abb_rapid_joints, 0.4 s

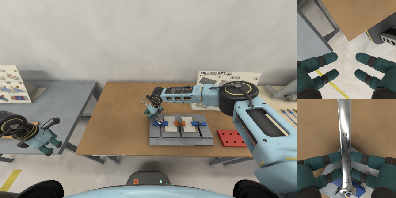R joints 84 16 -113 80 85 -58 122, 498 -30 67, 9 8 -99, 57 -82 -1, 10, tips 19 -14 108, 19 12 108, -19 13 108, -19 -14 108. L joints 82 115 -100 129 -99 75 -110, 274 450 161, 0 1 -100, -58 -82 -1, 29, tips 19 23 109, 19 -23 109, -19 -23 109, -19 23 109. Torso joints 821. Base. Head 0 50. Camera 131 4 667, 64 0 -76, 0 -100 0
T_ROB_R: MoveAbsJ [83.8,16.2,-113.3,80.2,84.9,-58.1,122.2], vmax, fine, tool0;
T_ROB_R: g_MoveTo 10.3;
T_ROB_R: Set_thumb [18.5,-14.1,108.1];
T_ROB_R: Set_index [18.6,12.3,108.4];
T_ROB_R: Set_middle [-18.6,13.5,107.6];
T_ROB_R: Set_ring [-18.6,-14.0,107.7];
T_ROB_L: MoveAbsJ [82.4,114.8,-99.9,129.3,-98.9,74.8,-109.7], vmax, fine, tool0;
T_ROB_L: g_MoveTo 29.1;
T_ROB_L: Set_thumb [18.6,22.7,108.6];
T_ROB_L: Set_index [18.6,-22.6,108.7];
T_ROB_L: Set_middle [-18.6,-22.9,108.9];
T_ROB_L: Set_ring [-18.6,23.5,109.0];
Set_torso [820.9];
Set_base [0.0,0.0,0.0];
Set_head [-0.1,49.7];

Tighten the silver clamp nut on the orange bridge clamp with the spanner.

T_ROB_R: MoveAbsJ [83.4,13.8,-112.1,77.4,86.1,-59.1,117.3], vmax, fine, tool0;
T_ROB_R: g_MoveTo 0.0;
T_ROB_R: Set_thumb [18.5,-1.4,99.3];
T_ROB_R: Set_index [18.6,-5.4,92.3];
T_ROB_R: Set_middle [-18.6,-5.5,88.2];
T_ROB_R: Set_ring [-18.6,5.2,90.6];
T_ROB_L: MoveAbsJ [82.3,114.8,-100.0,129.1,-98.8,74.7,-110.0], vmax, fine, tool0;
T_ROB_L: g_MoveTo 29.5;
T_ROB_L: Set_thumb [18.6,23.4,108.5];
T_ROB_L: Set_index [18.6,-23.3,108.7];
T_ROB_L: Set_middle [-18.6,-22.7,109.0];
T_ROB_L: Set_ring [-18.6,23.9,108.5];
Set_base [0.0,0.1,0.0];
